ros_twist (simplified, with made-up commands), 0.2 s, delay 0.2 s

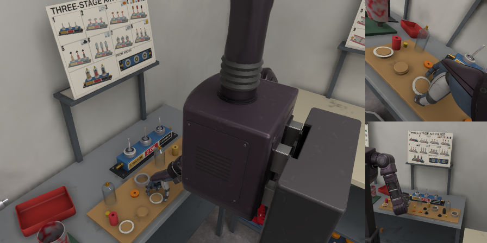R 339 -132 32, -3 31 -95, 99 15 1, 35, tips 12 6 104, 13 72 105, 5 36 62, -8 34 55, -18 33 50. Base. Camera -91 410 852, 42 -70 -58, -85 -53 2

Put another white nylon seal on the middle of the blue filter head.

twist: {linear: {x: 0.000, y: 0.000, z: 0.000}, angular: {x: 0.00, y: 0.00, z: 0.00}}
gripper: {position: 0.027}
thumb: {thumb_x: 0.000, thumb_y: 0.009, thumb_z: 0.001}
index: {index_x: 0.000, index_y: -0.010, index_z: 0.000}
middle: {middle_x: 0.000, middle_y: 0.000, middle_z: -0.011}
ring: {ring_x: 0.000, ring_y: 0.000, ring_z: -0.009}
little: {little_x: -0.001, little_y: 0.000, little_z: -0.008}
cmd_vel: {linear: {x: 0.000, y: 0.000}, angular: {z: 0.00}}
